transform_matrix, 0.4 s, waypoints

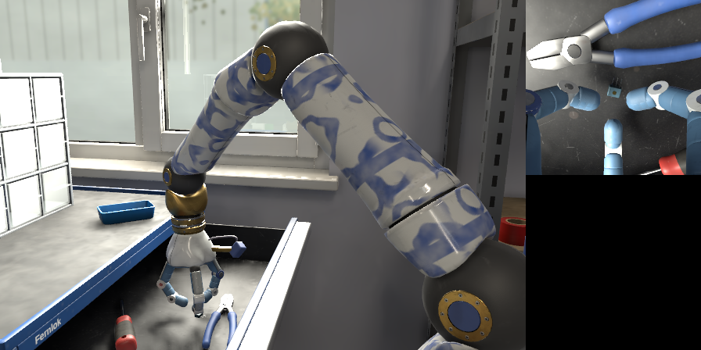R 142 -497 18, -3 4 -100, 97 25 -2, 28, tips 0 -22 133, 19 11 133, -19 11 133. Camera 472 234 440, -53 -82 -21, -84 55 1
matrix: -0.245 0.969 -0.033 0.142 0.968 0.247 0.043 -0.497 0.050 -0.022 -0.999 0.018; gripper: 0.028; thumb: 0.000 -0.022 0.133; index: 0.019 0.011 0.133; middle: -0.019 0.011 0.133

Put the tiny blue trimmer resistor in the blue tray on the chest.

matrix: -0.245 0.969 -0.033 0.141 0.968 0.246 0.043 -0.496 0.050 -0.022 -0.999 -0.005; thumb: 0.000 -0.022 0.132; index: 0.019 0.011 0.132
